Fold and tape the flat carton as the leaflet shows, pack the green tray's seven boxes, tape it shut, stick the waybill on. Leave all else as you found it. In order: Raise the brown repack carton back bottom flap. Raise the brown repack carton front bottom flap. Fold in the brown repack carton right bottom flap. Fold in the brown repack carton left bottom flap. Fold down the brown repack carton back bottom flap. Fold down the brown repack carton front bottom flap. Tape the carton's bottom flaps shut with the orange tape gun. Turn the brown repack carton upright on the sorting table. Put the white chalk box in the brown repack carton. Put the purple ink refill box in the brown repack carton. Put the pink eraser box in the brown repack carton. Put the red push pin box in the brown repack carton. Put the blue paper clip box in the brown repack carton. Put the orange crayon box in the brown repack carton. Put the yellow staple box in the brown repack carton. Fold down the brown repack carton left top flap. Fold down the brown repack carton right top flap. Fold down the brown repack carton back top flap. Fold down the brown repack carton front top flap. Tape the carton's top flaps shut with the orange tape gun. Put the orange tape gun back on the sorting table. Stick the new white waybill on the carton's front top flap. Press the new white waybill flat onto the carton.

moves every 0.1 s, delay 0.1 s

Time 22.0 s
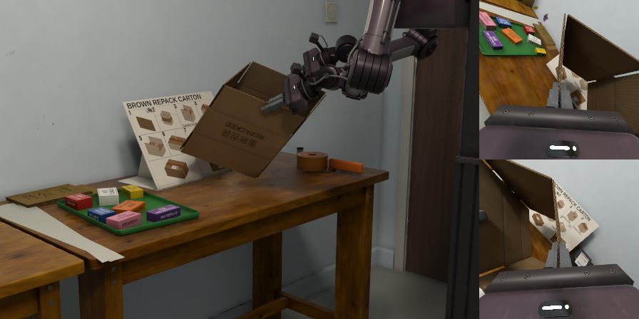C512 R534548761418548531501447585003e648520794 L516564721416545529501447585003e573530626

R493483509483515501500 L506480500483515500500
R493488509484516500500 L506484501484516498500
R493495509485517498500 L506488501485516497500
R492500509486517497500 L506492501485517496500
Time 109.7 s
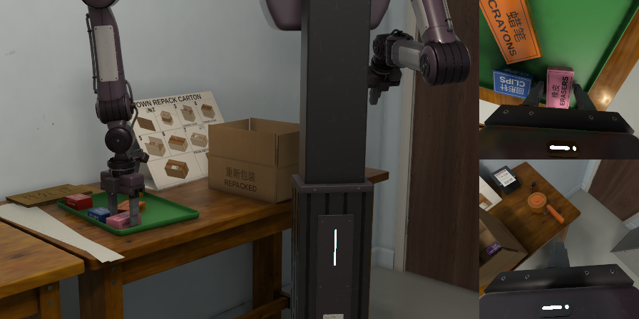C512 R599563737496579562599494513000e613526614 L426628648500600500582500442060e419483644

L501499499500500500460
L501499499500500500460
L501500499500500500460
hold
L501499499500500501460
L501499499500500501490
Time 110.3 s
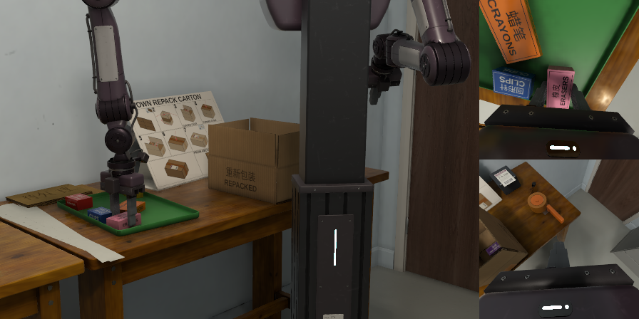C512 R599563737496579562599494513000e613526614 L426628648500600500582500442045e419483644

L500497499500500500490
L500492500500500500490
L501484503502498501500
L503475508504495503500
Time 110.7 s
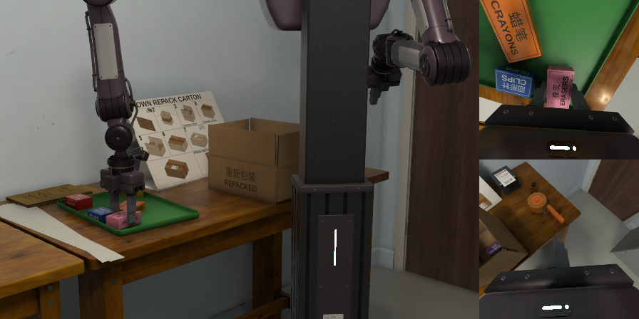C512 R599563737496579562599494513000e613526614 L426626648500600500582500443044e418482644

L507468517507491506500
L511464530511486510500
L516462539512483510500
L521461545511483508500
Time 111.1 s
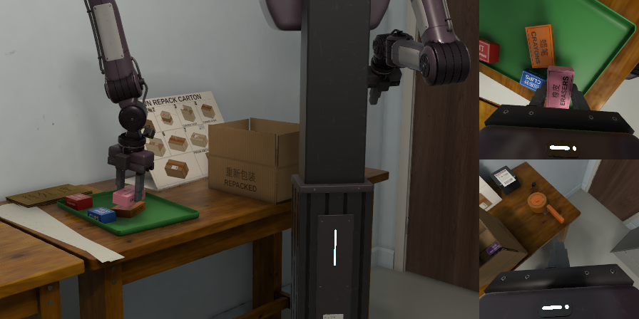C512 R599563737496579562599494513000e613526614 L429612658488599512590516459044e416471641

L526462547509485504500
L530464547507488500500
L532466546505491497500
L535467545503492494500
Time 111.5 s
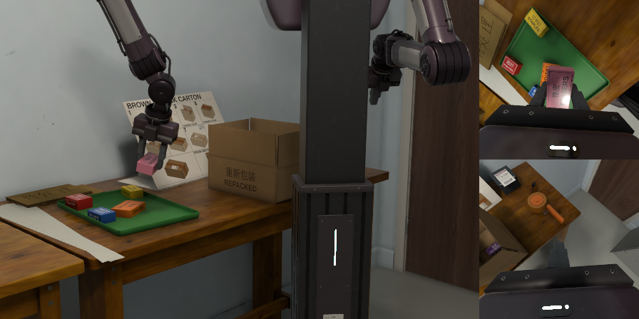C512 R599563737496579562599494513000e613526614 L441595679480596520595524481044e416465640

L537468544502493492500
L539469544502493490500
L541471544502493488500
L543473544501493487500
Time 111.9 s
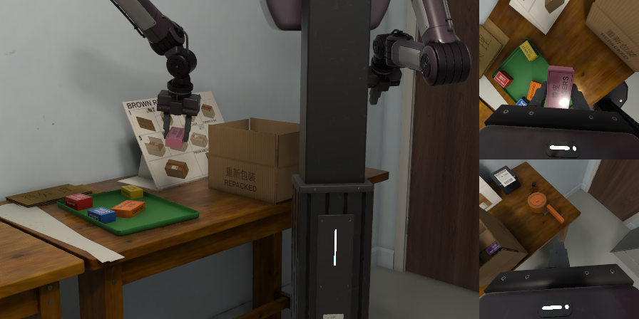C512 R599563737496579562599494513000e613526614 L458581699491597522599511493044e416467643

L544475544501492486500e502520526
L545477545502491485500e504518529
L545481546502489484500
L546486546501486485500
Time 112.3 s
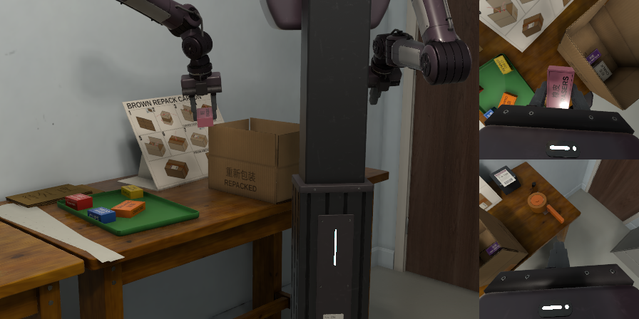C512 R599563737496579562599494513000e613525614 L477571719510596525599488506044e417476654

L545493546500483487500
L543503546497479489500
L538516543494475494500
L531530537489474499500
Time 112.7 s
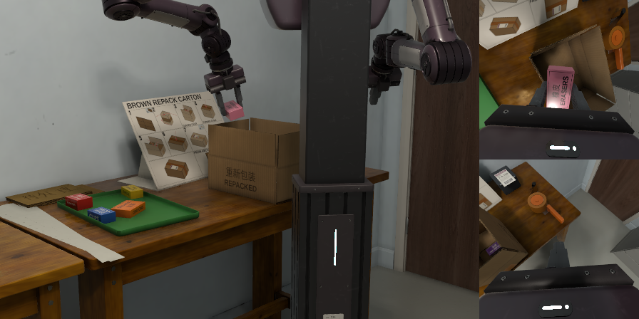C512 R599563737496579562599494513000e613525613 L496571740520594526589471534044e425489671

L522541528486476504500e550528550
L512548518485479508500e552521544
L504552510486484509500
L498552506489489507500
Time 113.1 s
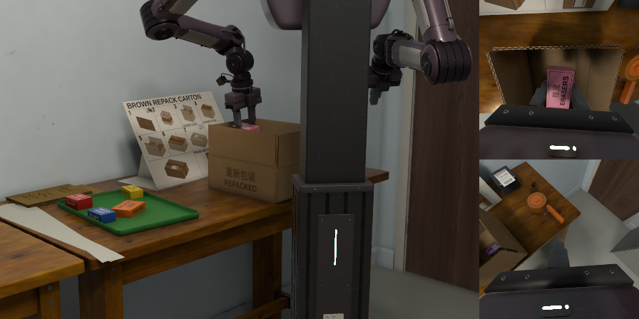C512 R599563737496579562599494513000e613525613 L505590752506599509573489568044e447501692

L495550503492494505500
L493546503
L493542502
L494538502501500500500
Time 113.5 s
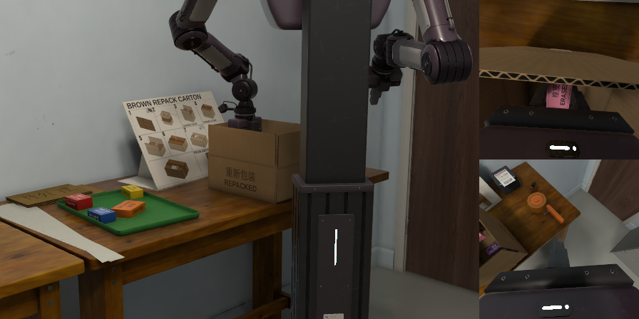C512 R599563737496579562599494513000e613525613 L503612754500600499567500574044e465508699

L496533501
L497525500
L498517499
L499509499
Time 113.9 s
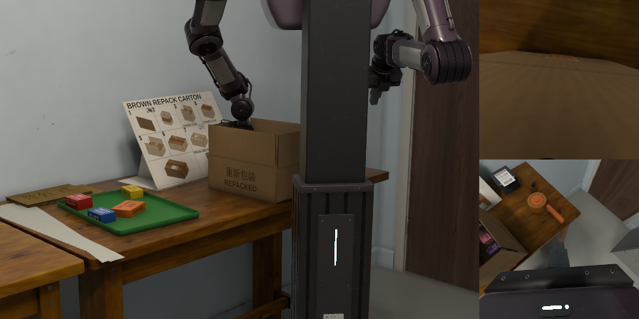C512 R599563737496579562599494513000e613525613 L502626755500600500567500574044e475512700

L499503499
hold
L500499498
hold
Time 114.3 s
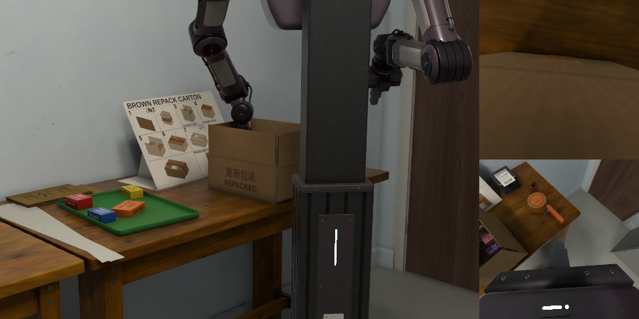C512 R599563737496579562599494513000e613525613 L502628755500600500567500574044e478513700

hold
hold
hold
L499499498
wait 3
L500500498500500500528
hold
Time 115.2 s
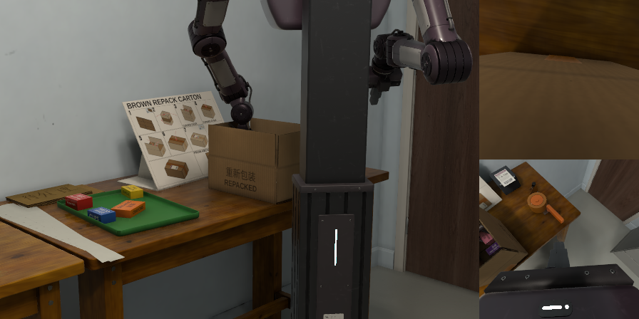C512 R599563737496579562599494513000e613525613 L502628755500600500567500574044e477513699

hold
hold
hold
hold
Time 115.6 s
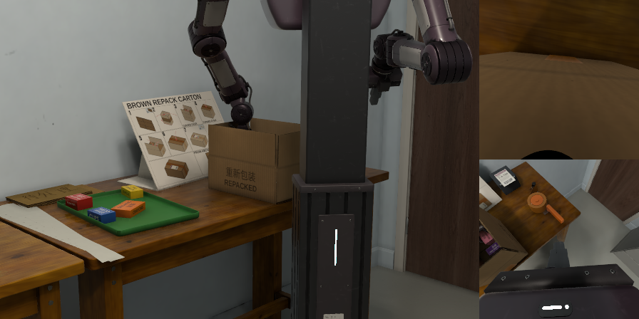C512 R599563737496579562599494513000e613525613 L502628755500600500567500574063e477513699

L500498499
hold
L500496499
L500492499
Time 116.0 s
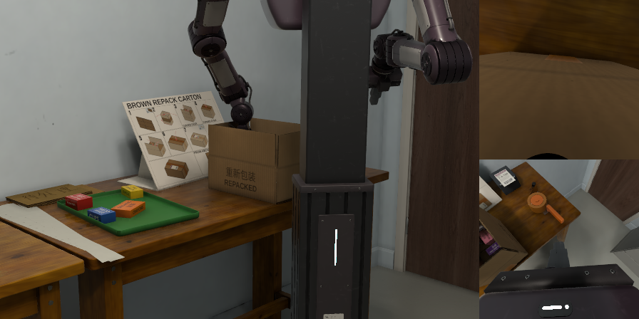C512 R599563737496579562599494513000e613525613 L502628755500600500567500574072e477513699

L500484499e488493503
L500471498
L502459496
L504449494500500499500
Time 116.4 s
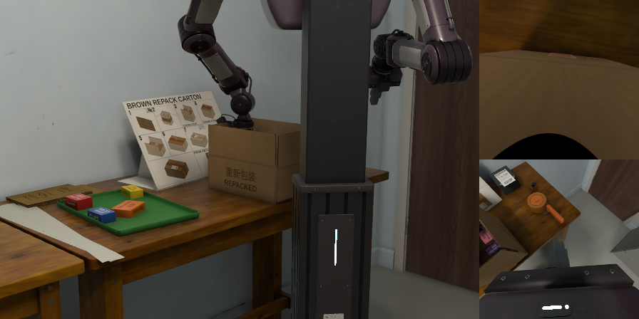C512 R599563737496579562599494513000e613525613 L502618754500600500567500574072e470510699

L504443493501500496500
L501439494504501491500e458483487
L494438494507502487500e451480477
L484438493509502484500e446478465
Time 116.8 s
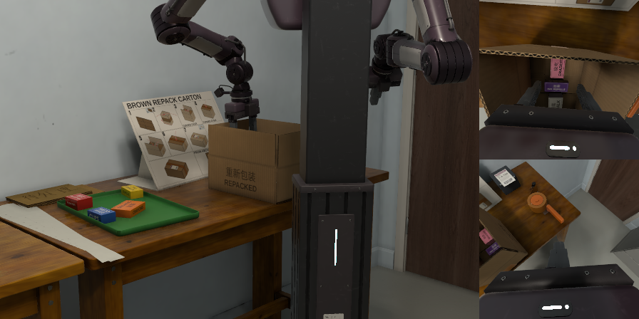C512 R599563737496579562599494513000e613525613 L503593752509599505568490573072e453504695

L474443489511501485500
L464450485511500491500
L455460480510498498500
L448474475508496505500
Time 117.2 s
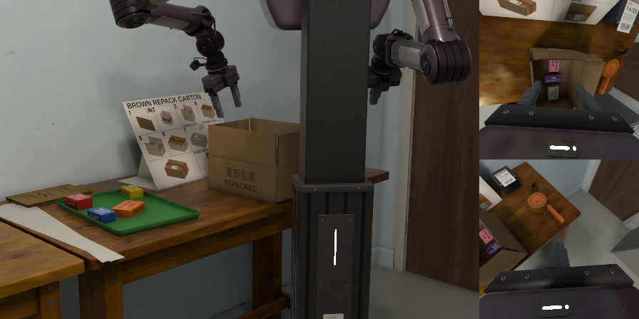C512 R599563737496579562599494513000e613525613 L489569747525594521565467569072e430493677

L443488472506494510500
L441500470504494512500
L440510468503494512500
L441517468501494510500
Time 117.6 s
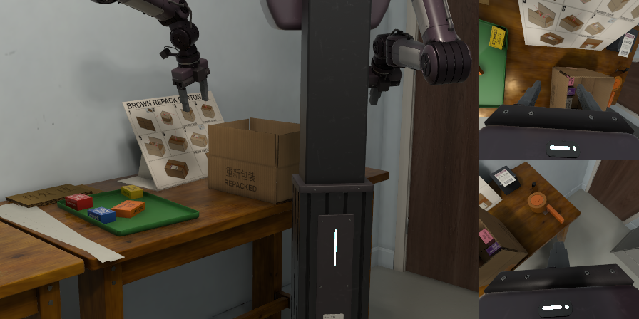C512 R599563737496579562599494513000e613525613 L464565735509595531564471571072e418479656

L443521468499495508500
L445524469498497507500
L446526469497498505500
L447529469496499503500
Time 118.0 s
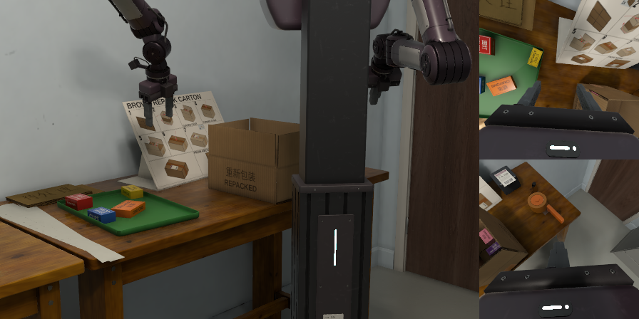C512 R599563737496579562599494513000e613525614 L438576721496596529562479576072e416467645

L448530469495500502500
L449531469493501501500
L450532469492502500500
L452534469491503498500
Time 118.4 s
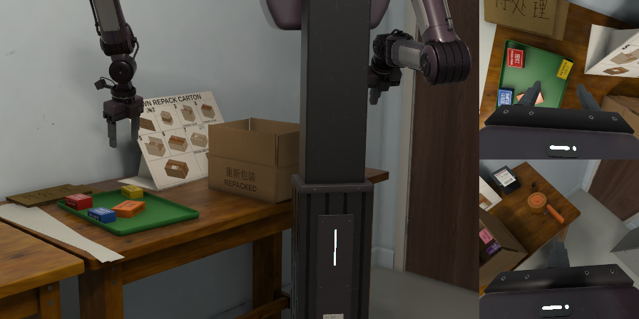C512 R599563737496579562599494513000e613525614 L414590708494598520563488577072e416465643

L453534470491504498500
L455533471490505498500
L461528474490504498500e507532518
L473519482493503498500e507524518
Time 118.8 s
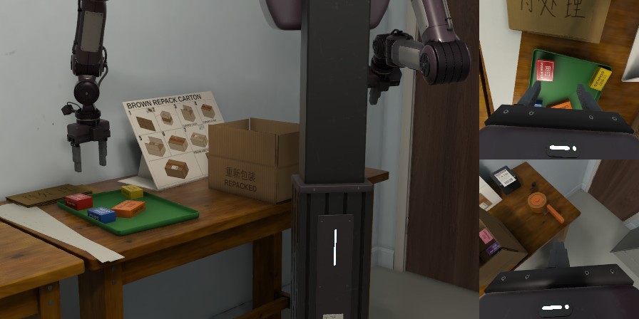C512 R599563737496579562599494513000e613525614 L393606695499600506567496574072e417477647

L484511490496502500500
L493504494498501501500
hold
hold
